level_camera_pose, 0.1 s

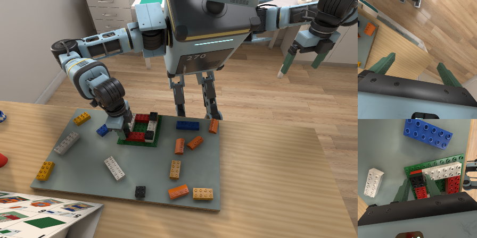R -213 619 443, 0 100 0, 10 0 100, 41. L 413 404 559, 0 100 0, 97 0 24, 110. Base. Camera 683, 0 77 63, 100 0 0
R447655361500600500510500600041 L603601390500600500597500524110 B500500500

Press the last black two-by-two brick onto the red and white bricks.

R447653361
